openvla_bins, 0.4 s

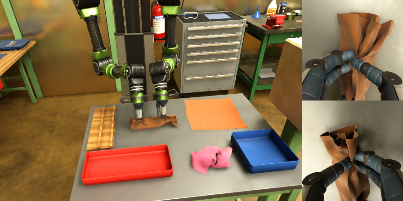R -57 91 1107, 4 84 54, -14 -53 84, 0, tips 0 -7 143, 12 7 145, -12 10 146. L 54 77 1119, 4 84 54, 17 53 -83, 0, tips 0 5 142, 12 -6 145, -12 -6 145. Base. Camera 1560, -4 -84 -54

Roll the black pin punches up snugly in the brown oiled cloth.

128 127 127 128 128 128 1 128 131 127 128 126 127 128 125 127 128 127 127 128 128 128 0 128 128 128 128 128 128 128 128 128 128 128 128
